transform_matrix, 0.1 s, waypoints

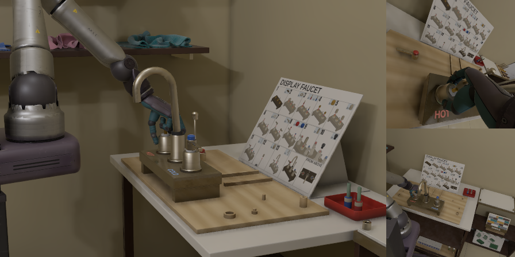R 443 19 114, 0 0 -100, 80 -60 0, 38, tips 16 19 124, 24 73 125, 6 72 125, -10 43 55, -22 42 51. Base. Camera -380 -1370 479, 54 82 -20, 84 -55 0
matrix: 0.597 0.802 0.000 0.443 0.802 -0.597 0.001 0.019 0.001 -0.001 -1.000 0.114; gripper: 0.038; thumb: 0.016 0.019 0.124; index: 0.024 0.073 0.125; middle: 0.006 0.072 0.125; ring: -0.010 0.043 0.055; little: -0.022 0.042 0.051
base: 0.000 0.000 0.000

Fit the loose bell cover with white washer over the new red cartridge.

matrix: 0.597 0.802 0.000 0.443 0.802 -0.597 0.001 0.018 0.001 -0.001 -1.000 0.113; gripper: 0.025; thumb: 0.016 0.021 0.124; index: 0.024 0.072 0.125; ring: -0.010 0.043 0.056
